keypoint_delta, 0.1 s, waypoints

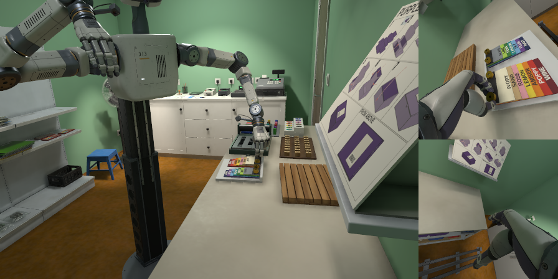R -282 34 775, 0 100 0, 64 0 -77, 96, tips 15 -12 123, 21 106 124, 4 106 125, -13 107 122, -28 104 102. L 226 500 1343, 0 100 1, -7 -1 100, 18, tips 16 -29 124, 24 -62 125, 6 -63 125, -10 -43 56, -22 -42 51. Base. Camera 559, -1 29 96, 100 5 0

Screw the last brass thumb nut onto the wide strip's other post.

R499500500501501500500501500 L499499500504501485500501513t500487496i499505499m500505498r500501500l500500500 B500500500
